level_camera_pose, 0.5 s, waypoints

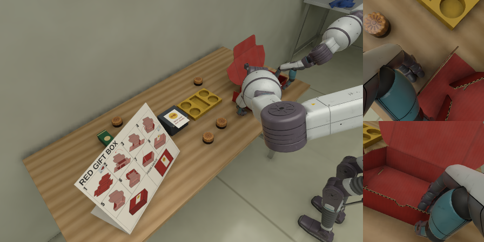R 546 856 1086, -18 97 -19, -71 0 70, 22, tips 21 37 153, 30 79 155, 6 80 154. L 345 862 942, 55 73 40, 70 -66 26, 94, tips 21 0 153, 30 -115 155, 6 -115 154. Base. Camera 1697, -3 72 69, 100 4 0
R637714522482597481429500570022t500500500i500500500m500500500 L586715485555573540570434526094t500500500i500500500m500500500 B500500500

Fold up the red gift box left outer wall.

R637715522482597481429500570004t501509498i500492498m500496499 L586715485555573540570434526095m500498500
